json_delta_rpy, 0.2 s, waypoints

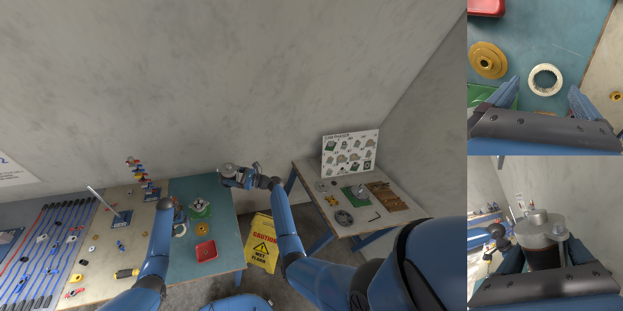R 616 -85 308, 49 87 -9, 87 -50 0, 75. L 525 209 47, 0 0 -100, 0 100 0, 94. Base. Camera 113 -16 939, 70 -13 -70, -18 -98 0

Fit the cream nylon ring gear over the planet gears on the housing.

{"right": {"position": {"x": -1.3, "y": 0.1, "z": 3.3}, "rotation": {"roll": 0.3, "pitch": -0.3, "yaw": 0.0}, "grip": 0.69}, "left": {"position": {"x": -1.8, "y": 0.4, "z": -12.4}, "rotation": {"roll": 0.0, "pitch": -0.1, "yaw": 0.0}}}
